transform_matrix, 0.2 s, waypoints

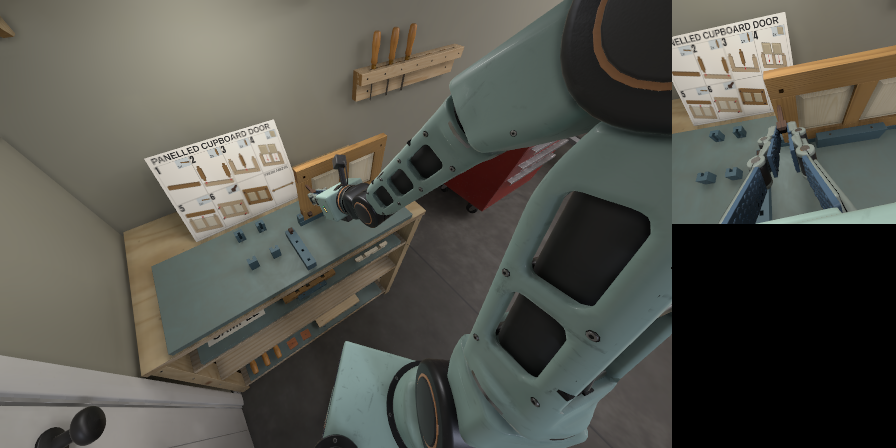R 435 326 1050, 53 60 -60, 78 -62 6, 13. Base. Camera -7 154 1524, 60 16 -79, 26 -97 0
matrix: 0.338 0.780 0.527 0.435 0.498 -0.623 0.603 0.326 0.799 0.058 -0.599 1.050; gripper: 0.013
base: 0.000 0.000 0.000

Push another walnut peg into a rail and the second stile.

matrix: 0.371 0.748 0.550 0.445 0.421 -0.664 0.618 0.331 0.828 0.002 -0.561 1.058; gripper: 0.000
